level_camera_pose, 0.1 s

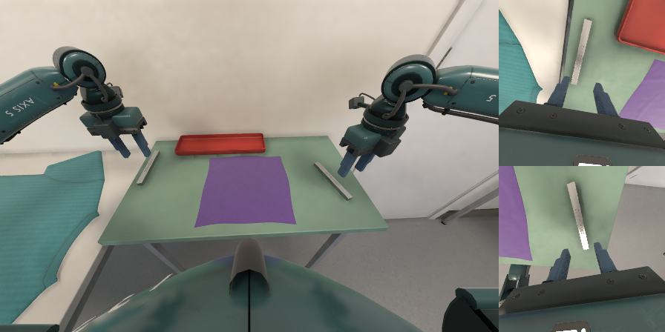R 258 299 292, 0 100 0, 93 0 36, 46. L -313 297 353, 1 100 1, 100 -1 6, 46. Base. Head 0 45. Camera 390, 0 70 71, 100 0 0
R564575323500600500593500536046 L422574338501600501600499506046 B500500500 E500500

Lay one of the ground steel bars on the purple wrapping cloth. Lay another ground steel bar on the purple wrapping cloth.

R564578324 L421578339501600501600499505046
